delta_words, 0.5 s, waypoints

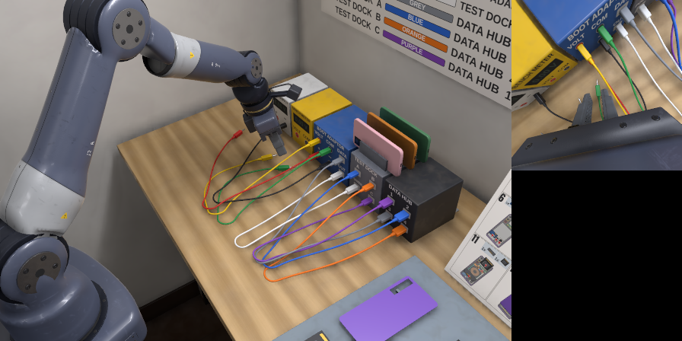R -10 697 874, 29 96 3, 15 -1 -99, 20. Camera 771, -6 66 75, 100 9 0

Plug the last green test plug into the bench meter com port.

R left 1 down 60 away 1 cw 10
